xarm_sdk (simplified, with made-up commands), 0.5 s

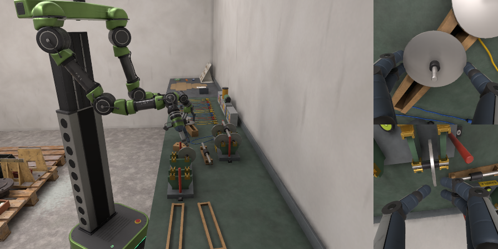R 631 62 1037, 27 21 -94, -50 86 5, 15, tips 0 -17 145, 12 16 147, -12 15 146. L 330 638 916, 1 0 -100, 26 96 0, 92, tips 0 54 145, 12 -56 146, -12 -55 147. Base. Camera 1254 -1023 1600, -46 82 -35, 87 49 -2
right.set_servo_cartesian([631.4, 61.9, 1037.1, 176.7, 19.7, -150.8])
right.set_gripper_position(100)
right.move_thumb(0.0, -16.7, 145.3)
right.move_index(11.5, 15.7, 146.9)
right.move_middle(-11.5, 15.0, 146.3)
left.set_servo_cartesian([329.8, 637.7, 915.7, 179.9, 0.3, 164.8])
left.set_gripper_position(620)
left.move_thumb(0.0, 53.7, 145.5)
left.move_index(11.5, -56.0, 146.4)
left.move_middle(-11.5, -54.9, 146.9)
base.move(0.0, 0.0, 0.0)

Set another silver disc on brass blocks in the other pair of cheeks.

right.set_servo_cartesian([631.6, 61.5, 1037.1, 176.7, 19.7, -150.8])
right.set_gripper_position(104)
right.move_thumb(0.0, -17.0, 145.3)
right.move_index(11.5, 15.2, 146.6)
right.move_middle(-11.5, 15.5, 146.1)
left.set_servo_cartesian([329.8, 637.9, 973.9, 179.8, 0.3, 164.8])
left.set_gripper_position(519)
left.move_thumb(0.0, 33.4, 144.9)
left.move_index(11.5, -37.1, 146.4)
left.move_middle(-11.5, -37.9, 146.9)
